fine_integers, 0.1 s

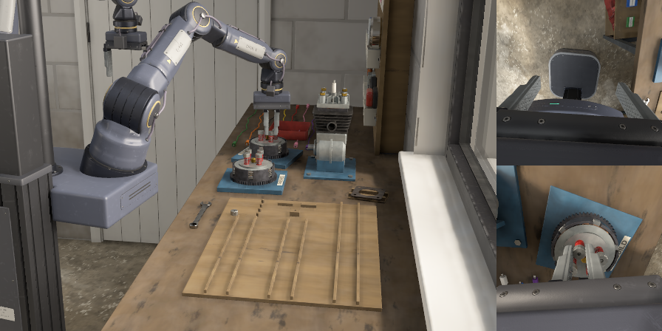R 594 -389 98, 0 0 -100, -35 94 0, 18. L 377 -20 291, 0 0 -100, 0 -100 0, 110. Base. Camera -1390 -1011 668, 90 31 -31, 33 -94 0
59416,-38859,9836,5505,-30921,-44,1771,37731,-1981,29111,-31402,1,30,11000,0,0,0

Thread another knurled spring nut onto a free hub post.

59400,-38858,9836,-570,-31396,-39,3271,37730,-1983,29111,-31410,1,14,11000,-5,-13,4
